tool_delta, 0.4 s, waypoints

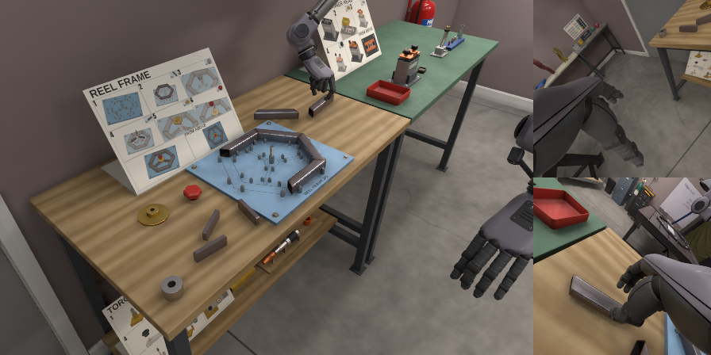R 202 629 1295, -1 100 0, 82 0 -58, 37, tips 15 21 124, 23 73 125, 5 73 126, -11 40 66, -27 37 59. L 369 511 422, 0 100 0, 85 0 52, 96, tips 15 12 123, 26 -105 124, 5 -106 125, -16 -106 122, -40 -102 103. Base. Camera 1546, 0 62 79, 100 -1 0

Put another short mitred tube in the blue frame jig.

R514495513500500500500t500500500i500500500r500500499l500500500 L500500500500500500500 B500500500
